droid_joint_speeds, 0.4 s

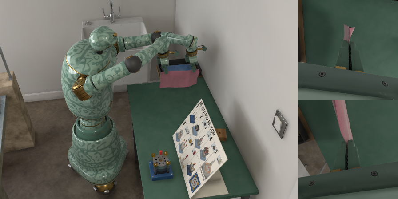R joints 133 -14 -104 66 -91 95 -152, 501 144 189, 12 5 -99, 32 -95 -1, 2. L joints 112 24 -78 62 126 -127 100, 671 201 189, 14 5 -99, 31 -95 -1, 2. Torso joints 199. Base. Camera 820 -1502 1335, -20 75 -63, 97 24 -2

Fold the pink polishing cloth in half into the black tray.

[0.00, 0.01, 0.00, 0.01, 0.00, 0.00, 0.00, 0.98, 0.00, -0.01, 0.00, -0.01, 0.00, 0.00, 0.00, 0.97, 0.000, -0.075, 0.108, -0.023]
